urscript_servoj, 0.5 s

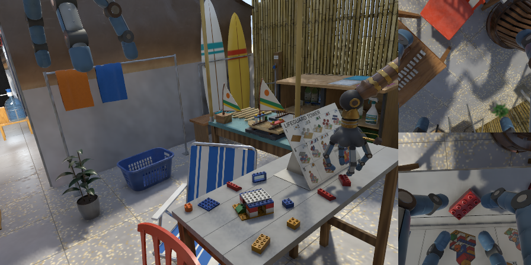R joints 89 80 -139 112 55 -52 0, 374 -504 75, 0 0 -100, 77 64 0, 75, tips 0 -47 179, 47 0 179, 0 47 179, -47 0 179. L joints -27 107 70 135 -116 -92 -21, 368 478 634, 0 0 -100, 0 -100 0, 195, tips 0 110 179, 110 0 179, 0 -110 179, -110 0 179. Torso joints 585. Base. Camera -65 572 642, 75 -57 -33, -63 -77 -10
servoj([1.5597, 1.3948, -2.4249, 1.9622, 0.9681, -0.9027, 0.0061]) # right
rq_move(157) # right
set_thumb([0.000, -0.047, 0.179]) # right
set_index([0.047, 0.000, 0.179]) # right
set_middle([0.000, 0.047, 0.179]) # right
set_ring([-0.047, 0.000, 0.179]) # right
servoj([-0.4686, 1.8604, 1.2184, 2.3499, -2.0182, -1.6100, -0.3713]) # left
rq_move(0) # left
set_thumb([0.000, 0.110, 0.179]) # left
set_index([0.110, 0.000, 0.179]) # left
set_middle([0.000, -0.110, 0.179]) # left
set_ring([-0.110, 0.000, 0.179]) # left
set_torso([0.585])
set_base([0.000, 0.000, 0.0000])

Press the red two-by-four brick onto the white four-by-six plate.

servoj([1.5581, 1.3864, -2.4276, 1.9546, 0.9596, -0.9027, 0.0097]) # right
set_index([0.048, 0.000, 0.179]) # right
set_middle([0.000, 0.048, 0.179]) # right
servoj([-0.4697, 1.8603, 1.2177, 2.3505, -2.0184, -1.6100, -0.3711]) # left
set_base([0.000, 0.000, 0.0003])
